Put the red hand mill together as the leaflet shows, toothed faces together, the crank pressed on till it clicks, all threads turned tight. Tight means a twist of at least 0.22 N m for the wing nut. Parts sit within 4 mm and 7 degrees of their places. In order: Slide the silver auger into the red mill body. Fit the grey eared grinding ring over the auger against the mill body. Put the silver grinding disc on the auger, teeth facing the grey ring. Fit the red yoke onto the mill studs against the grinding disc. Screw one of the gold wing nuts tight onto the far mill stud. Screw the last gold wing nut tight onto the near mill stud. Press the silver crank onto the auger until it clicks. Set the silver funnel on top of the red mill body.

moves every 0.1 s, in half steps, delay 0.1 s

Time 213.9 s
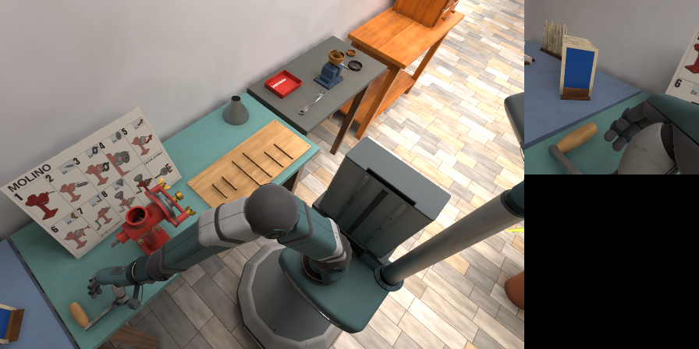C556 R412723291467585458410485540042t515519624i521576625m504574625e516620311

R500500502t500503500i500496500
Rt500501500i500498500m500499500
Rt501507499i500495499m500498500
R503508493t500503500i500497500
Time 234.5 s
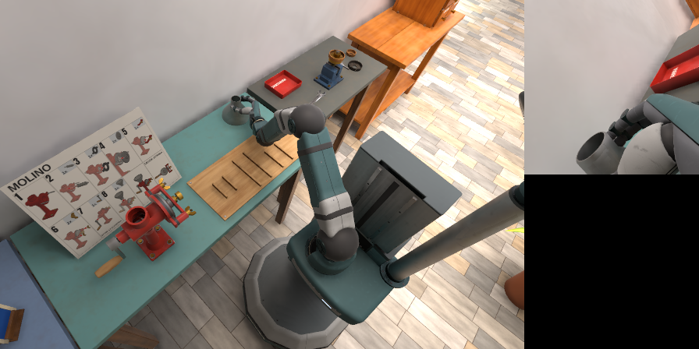C556 R495719488415517550550500586046t515516624i521572626m504580626e544641389

Rt500504499i500497499m500498499
Rt501514498i500492498m500495499
Rt501523495i499487496m500492498
R500500500500500500500t502524495i499485496
Rt502524495i499484496m500492499
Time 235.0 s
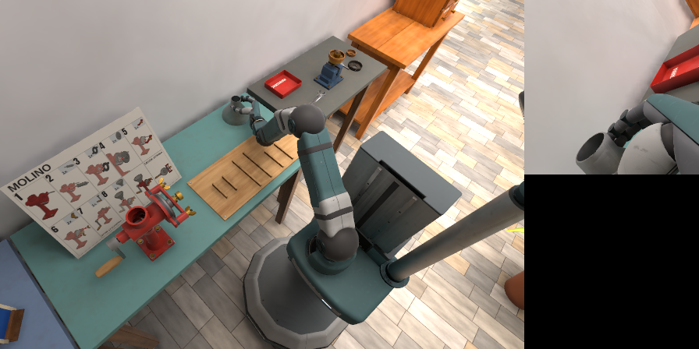C556 R494719488415517550550500586041t515518624i521571625m504578625e544641389

R500498500
R500484500
R499466498502500499500t502523495m500493498
R498442492507498496500
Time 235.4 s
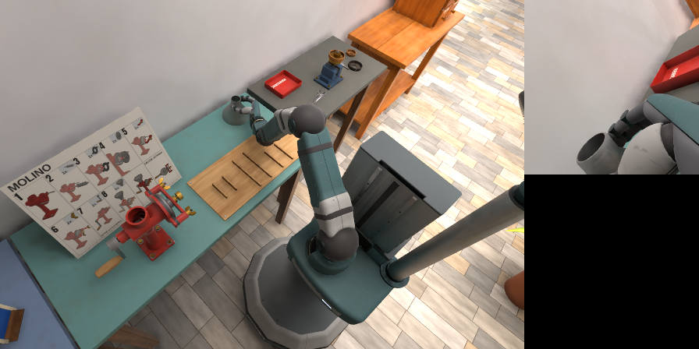C556 R494718488415518550550500586040t515519624i520571625m504577625e544641389

R496424487514498492500
R493402475526496482500
R490390465538494474500
R487394454547496468500
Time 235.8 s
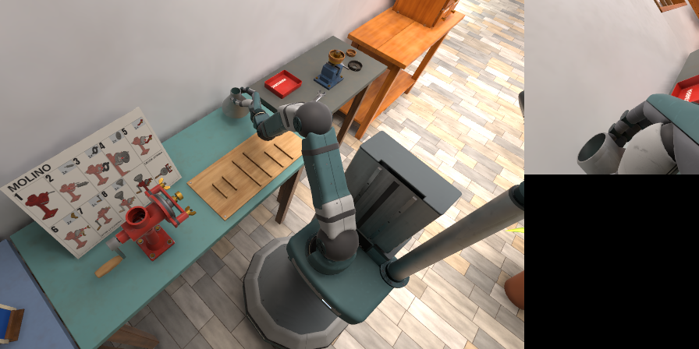C556 R494700484416519550547483586040t514519624i520571625m504576625e547629380

R485408448554498465500
R481420443558500462500
R478428438558502462500
R476434432558506462500
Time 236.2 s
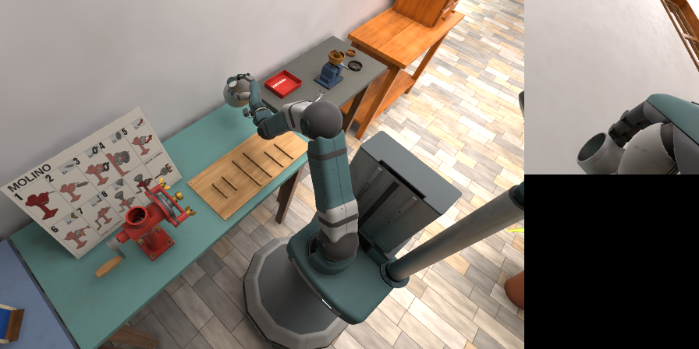C556 R491681473420520557536440572040t515519624i520571625m504576625e548623372

R474436424557508460500
R469442415555510459500
R464444406555512459500
R460448397554512457500
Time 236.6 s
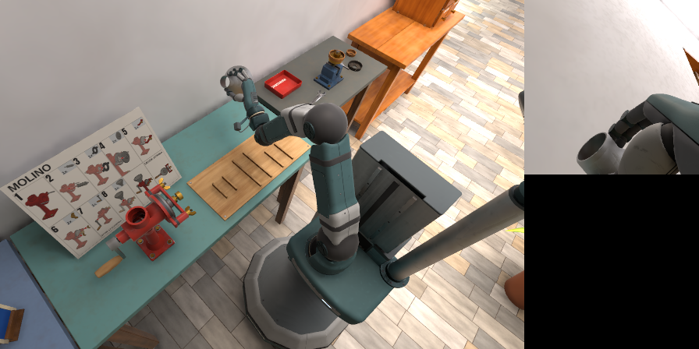C556 R487670460429517568520412543040t515519624i520571625m504576625e548618365

R457454390552514456500
R455460382549514454500
R451464377549514454500
R448472371549512452500
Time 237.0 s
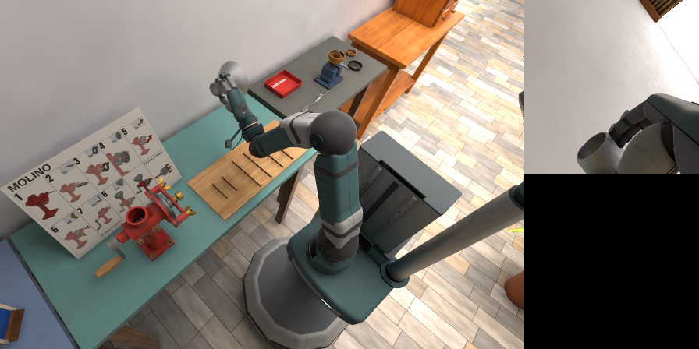C556 R480660439441510580492401507040t516518624i520571625m504575625e549612353

R448478371547510453500
R447486368544508452500
R447492370544506452500t499524495
R445498368546504449500
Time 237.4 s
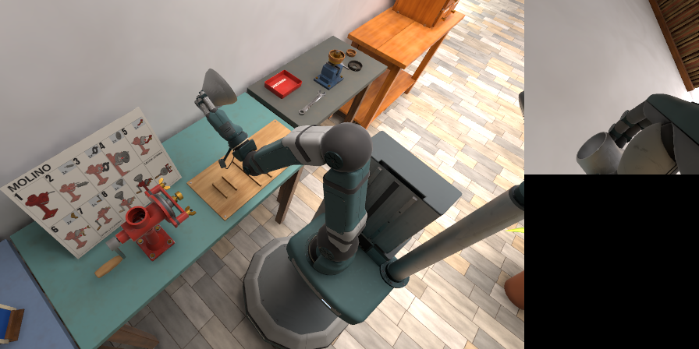C556 R470654410451499587455415474040t517518624i520571625m504575624e555607337

R446504372545502447500
R447508376544498445500
R451512381544496445500
R449518382545490447500
